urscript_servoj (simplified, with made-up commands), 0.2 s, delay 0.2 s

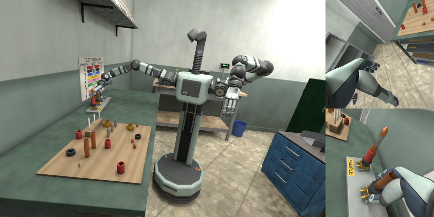R joints 139 61 -47 54 -47 -30 -13, 407 -677 68, 9 23 -97, 95 -32 1, 40, tips 13 13 104, 20 65 106, 5 66 105, -8 34 55. L joints 151 49 50 110 65 -8 -33, 504 266 242, 0 0 -100, -100 0 0, 81, tips 13 10 103, 18 -89 104, 3 -89 105, -11 -90 102. Torso joints 706. Base. Camera 1244 234 455, -87 -35 -34, -41 91 11
right: servoj([2.4210, 1.0621, -0.8221, 0.9412, -0.8144, -0.5318, -0.2182])
right: rq_move(129)
right: set_thumb([0.013, 0.013, 0.104])
right: set_index([0.020, 0.065, 0.106])
right: set_middle([0.005, 0.066, 0.105])
right: set_ring([-0.008, 0.034, 0.055])
left: servoj([2.6416, 0.8552, 0.8794, 1.9177, 1.1398, -0.1384, -0.5731])
left: rq_move(0)
left: set_thumb([0.013, 0.010, 0.103])
left: set_index([0.018, -0.089, 0.104])
left: set_middle([0.003, -0.089, 0.105])
left: set_ring([-0.011, -0.090, 0.102])
set_torso([0.706])
set_base([0.000, 0.000, 0.0000])

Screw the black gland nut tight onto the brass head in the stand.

right: servoj([2.3416, 1.1479, -0.6652, 0.7862, -0.8349, -0.6864, -0.2548])
right: rq_move(156)
right: set_thumb([0.013, 0.018, 0.105])
right: set_index([0.020, 0.060, 0.106])
right: set_middle([0.005, 0.061, 0.105])
right: set_ring([-0.008, 0.034, 0.056])
left: servoj([2.6415, 0.8527, 0.8803, 1.9180, 1.1402, -0.1387, -0.5713])
set_base([0.000, 0.000, 0.0002])
